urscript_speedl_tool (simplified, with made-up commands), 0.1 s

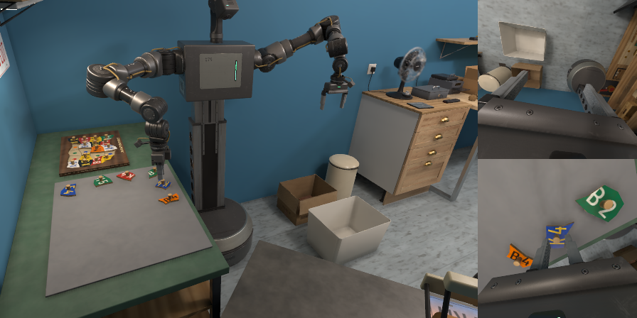R -295 660 1098, -1 100 1, -10 -1 99, 30. L 495 462 1500, 0 100 0, -94 0 -35, 110. Base. Camera 718, 2 46 89, 100 -4 0

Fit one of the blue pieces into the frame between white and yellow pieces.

right: speedl(in_tool([-0.012, -0.009, 0.007, 0.02, -0.02, -0.06]), a=5)
right: rq_move(186)
left: speedl(in_tool([0.000, 0.000, 0.000, 0.00, 0.00, 0.00]), a=5)
left: rq_move(0)
set_base([0.000, 0.000, 0.00])
